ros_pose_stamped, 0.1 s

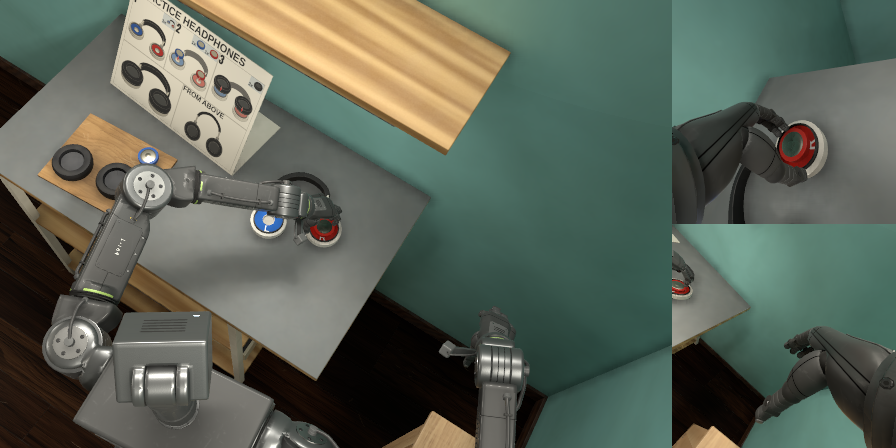R 401 -415 1188, 0 0 -100, 100 0 0, 81, tips 13 -10 103, 18 89 104, 3 90 105, -11 90 102, -24 88 86. L 597 -32 914, 0 0 -100, -76 65 0, 56, tips 14 -5 105, 20 -73 106, 5 -73 105, -8 -35 49, -18 -34 45. Base. Camera -41 -186 2341, 42 8 -91, 41 -90 11
right_pose: {position: {x: 0.4015, y: -0.4153, z: 1.1877}, orientation: {x: -0.707, y: -0.707, z: 0.000, w: 0.002}}
right_gripper: {position: 0.0806}
right_thumb: {thumb_x: 0.0125, thumb_y: -0.0103, thumb_z: 0.1033}
right_index: {index_x: 0.0178, index_y: 0.0890, index_z: 0.1043}
right_middle: {middle_x: 0.0033, middle_y: 0.0896, middle_z: 0.1053}
right_ring: {ring_x: -0.0106, ring_y: 0.0899, ring_z: 0.1022}
right_little: {little_x: -0.0237, little_y: 0.0878, little_z: 0.0858}
left_pose: {position: {x: 0.5971, y: -0.0316, z: 0.9142}, orientation: {x: -0.418, y: 0.909, z: -0.001, w: 0.001}}
left_gripper: {position: 0.0557}
left_thumb: {thumb_x: 0.0138, thumb_y: -0.0046, thumb_z: 0.1045}
left_index: {index_x: 0.0202, index_y: -0.0732, index_z: 0.1055}
left_middle: {middle_x: 0.0052, middle_y: -0.0726, middle_z: 0.1051}
left_ring: {ring_x: -0.0081, ring_y: -0.0352, ring_z: 0.0493}
left_little: {little_x: -0.0181, little_y: -0.0337, little_z: 0.0446}
base: {forward: 0.0000, left: 0.0000, turn_left: 0.000}

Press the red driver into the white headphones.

right_pose: {position: {x: 0.4016, y: -0.4153, z: 1.1876}, orientation: {x: -0.707, y: -0.707, z: 0.000, w: 0.001}}
left_pose: {position: {x: 0.5831, y: -0.0189, z: 0.9116}, orientation: {x: -0.418, y: 0.909, z: 0.000, w: 0.000}}
left_gripper: {position: 0.0533}
left_thumb: {thumb_x: 0.0135, thumb_y: -0.0061, thumb_z: 0.1045}
left_index: {index_x: 0.0202, index_y: -0.0720, index_z: 0.1055}
left_middle: {middle_x: 0.0051, middle_y: -0.0733, middle_z: 0.1051}
left_ring: {ring_x: -0.0082, ring_y: -0.0349, ring_z: 0.0511}
left_little: {little_x: -0.0182, little_y: -0.0335, little_z: 0.0479}
